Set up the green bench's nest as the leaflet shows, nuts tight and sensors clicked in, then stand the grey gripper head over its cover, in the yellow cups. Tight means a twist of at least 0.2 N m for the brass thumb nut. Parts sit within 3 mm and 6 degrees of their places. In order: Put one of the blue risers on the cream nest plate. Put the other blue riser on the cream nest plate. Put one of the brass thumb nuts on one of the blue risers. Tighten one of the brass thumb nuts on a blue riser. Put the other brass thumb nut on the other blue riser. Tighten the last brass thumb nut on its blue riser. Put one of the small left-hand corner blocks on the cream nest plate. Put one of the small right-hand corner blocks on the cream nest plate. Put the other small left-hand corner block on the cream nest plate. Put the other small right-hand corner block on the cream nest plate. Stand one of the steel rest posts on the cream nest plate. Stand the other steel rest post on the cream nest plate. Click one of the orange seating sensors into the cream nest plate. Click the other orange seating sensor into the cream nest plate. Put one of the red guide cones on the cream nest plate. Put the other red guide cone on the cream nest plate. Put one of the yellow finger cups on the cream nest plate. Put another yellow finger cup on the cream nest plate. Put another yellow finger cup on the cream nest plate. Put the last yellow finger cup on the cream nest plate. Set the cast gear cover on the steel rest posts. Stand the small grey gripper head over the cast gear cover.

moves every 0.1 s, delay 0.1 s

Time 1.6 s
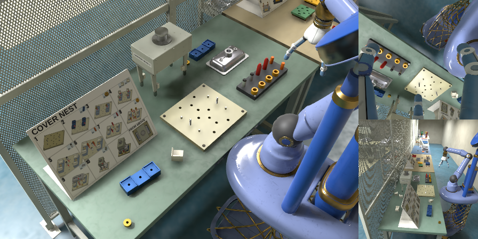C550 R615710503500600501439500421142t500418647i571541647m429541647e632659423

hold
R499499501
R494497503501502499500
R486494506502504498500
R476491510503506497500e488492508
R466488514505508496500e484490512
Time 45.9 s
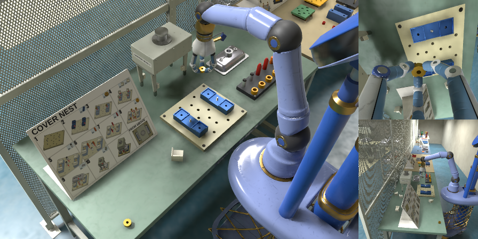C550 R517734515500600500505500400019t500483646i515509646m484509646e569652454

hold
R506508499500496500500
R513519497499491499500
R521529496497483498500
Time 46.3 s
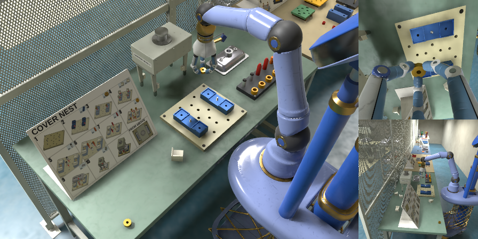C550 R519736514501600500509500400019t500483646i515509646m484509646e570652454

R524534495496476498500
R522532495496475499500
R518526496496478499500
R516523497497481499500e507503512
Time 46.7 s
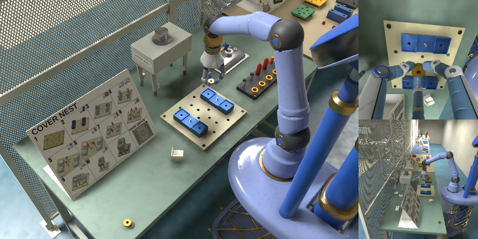C550 R528750513503600495540494409019t500483646i515509646m484509646e571653456

R515524497497482499500e518505521
R514527497497484499500e523508528
R511527499498487500500t499519490i475489485m527485482e521510528
R505521499499493500500e513509520
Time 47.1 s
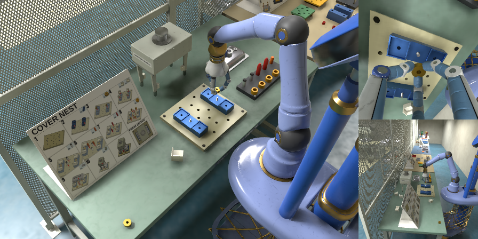C550 R534761511507599492561490422019t500483646i515509646m484509646e577655464

R501511499e506505510
R500504499
hold
hold
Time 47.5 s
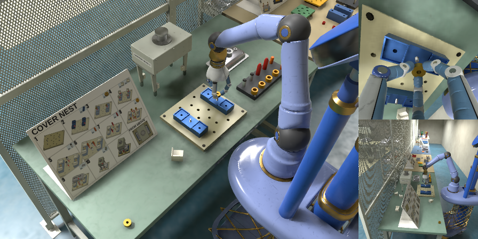C550 R535765511507599492564489424019t500484646i515509646m484509646e581657470

R501505503501500502500
R501509504501500503500e506503506
R502509503501500503500e507504507
R501508501e505504507
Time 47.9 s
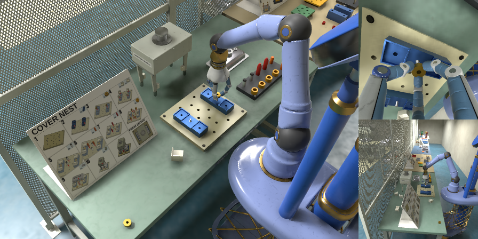C550 R535768512504600493564492424019t500484646i515509646m484509646e582658471

R500508500e503504507
R499508500e502505507
Re502503505
hold
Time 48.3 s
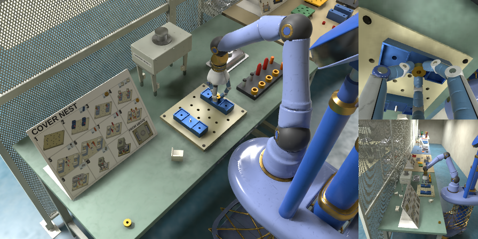C550 R535771512503600493564493424019t500484645i515509646m484510646e583660474

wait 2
R500501500t500509496i487494494m515492493
Rt500501500i499500500m501500500
Rt500499500i501500500m499500500
Rt500499500i501501500m499501500
Rt500498499i501501499m499501499
Rt500497500i502501500m498501500
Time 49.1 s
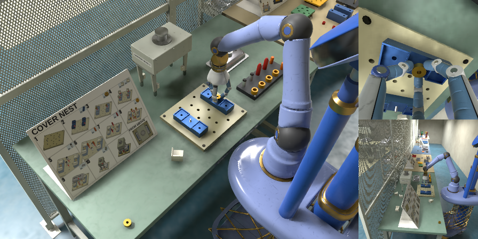C550 R535771512503600493564493424024t500482646i517510646m482511647e584660474

Rt500494500i504503500m496502500
Rt500493501
Rt500493501m498501500
Rt500493502
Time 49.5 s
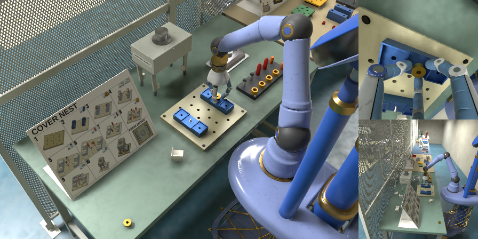C550 R535771512503600493564493424030t500479645i520512646m479513646e584660474

R500498500t500493502i501500500
R499494501t500492502
R500492500502500501500t500493502e506497496
R501493498505500502500t500498501e511494492
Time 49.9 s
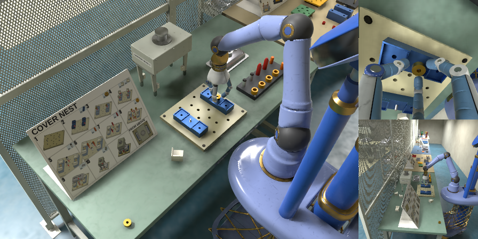C550 R535770512503600494564493424035t500473646i522513646m478513646e584659474

R502498497506499503500t500503500e511495492
R500504498
R500507500501500501500t500503499
Re503503505
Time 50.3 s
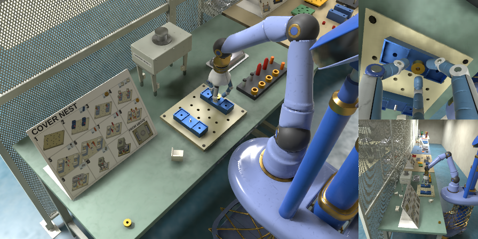C550 R535770512500600500565500424035t500473647i522513646m478513646e587658471

hold
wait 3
Rt500502500i499499500m502499500
Rt500504500i497498500m504497500
hold
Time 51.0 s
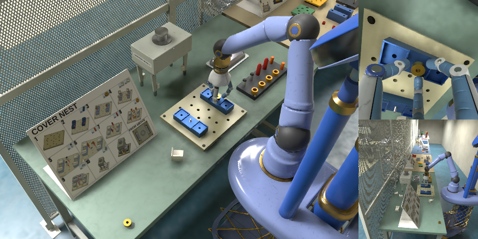C550 R535770512500600500565500424034t500475646i522513646m479513646e588659473

Rt500504500i497498500m504497500
Rt500504500i497498500m504498500
Rt500504500i497498500m504498500
Rt500499500i496498500m501500500
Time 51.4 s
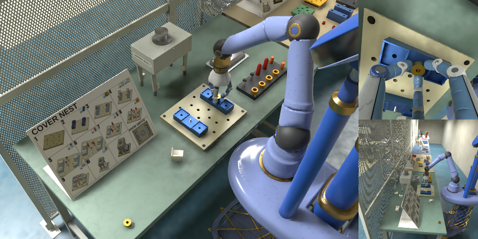C550 R535770512500600500565500424025t500479646i518510646m483510647e588659473

R500500500t500501500i500500501m501499499
Rt500509496i491495495m511494494
Rt500517492i482490489m520488488
R500500500500502500500i482489489
R500499500500513500500i483490490
R499499499500526500500
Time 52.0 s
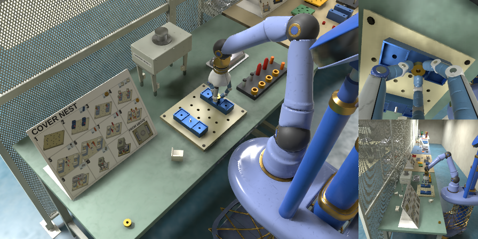C550 R535770512500600500564500423020t500482646i516509646m485509646e588659473

R499500499500541500500i482492490
R500500500500551500500t500515493i480492489m519487489
R500499500500557500500t500517492i478491487m520486487
R500499500500557499500t500519490i475490485m523484484
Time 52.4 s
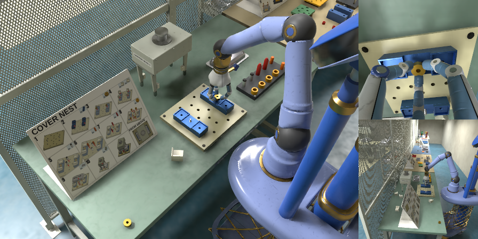C550 R535770512500600500505500400020t500482646i517508646m486510646e585657470

R500500499500557499500t500520490i474489484m524483483
R500499499500557500500
R499499499501558500500
R499500500500557499500
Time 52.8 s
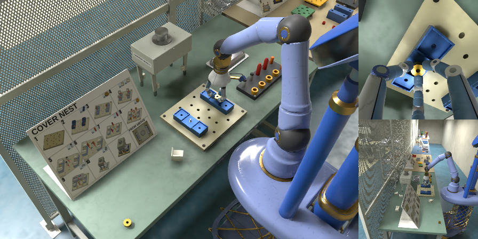C550 R535770512499600500430500429019t500482646i516507645m485509646e580656467

R499499500500558499500
R500499500500557500500
R500499500500558500500
R500500500500558500500
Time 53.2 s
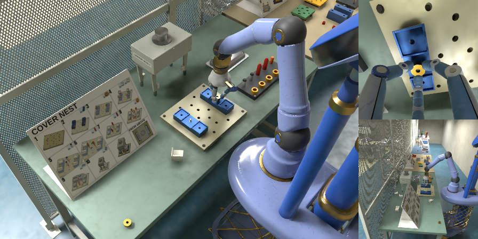C550 R535770512500600500400500504019t500482646i516507645m485509646e576655464

R500500500500557500500
R500499500500557500500t500520489i475490484
R500499499500557500500
R500500499500558499500
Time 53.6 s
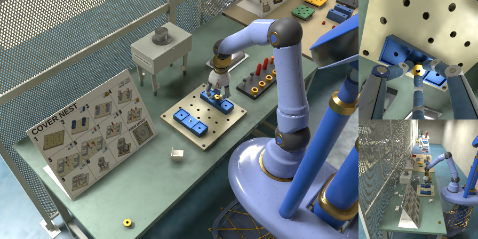C550 R535771512500600500436500577019t500482646i516508645m485509646e572655462

R500500500500557499500
R500499500500558500500
R500499500501558500500
R500500499500558500500
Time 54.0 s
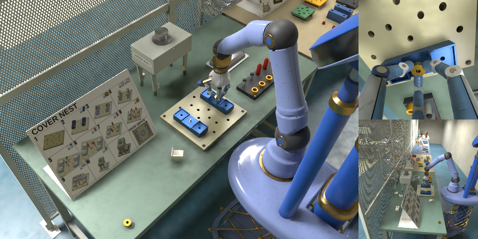C550 R535771512500600500513500599019t500482646i515508645m485509646e568655459

R500500499500558500500
R500499500500557500500
R500500499500558499500i474490484m524482483
R500500499500558499500
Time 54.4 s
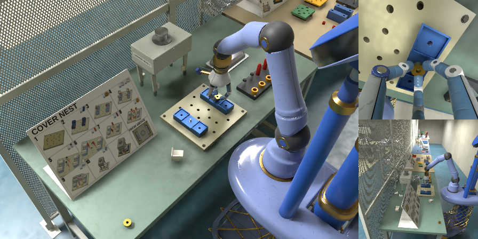C550 R535771512500600500582500557019t500482646i515508645m485509646e565655457

R500500499500558500500
R500500499500557500500
R500500499500558499500
R500500499500557499500
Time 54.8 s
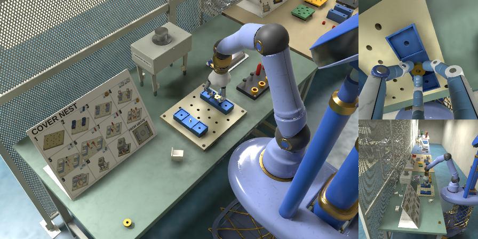C550 R535771512500600500597500477019t500482646i515509645m485509646e561655455

R500500499500557499500e493501495
R500500499500556499500
R499500499500548500500e483504490
R499500498500535500500e473508485
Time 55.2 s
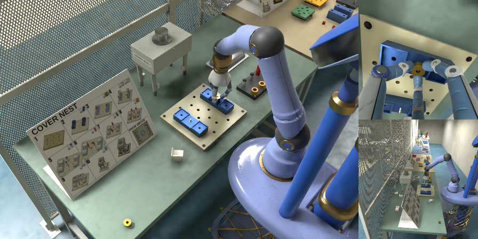C550 R535771512500600500551500414019t500482646i515509645m484508646e558656453

R499500499500520499500
hold
hold
hold
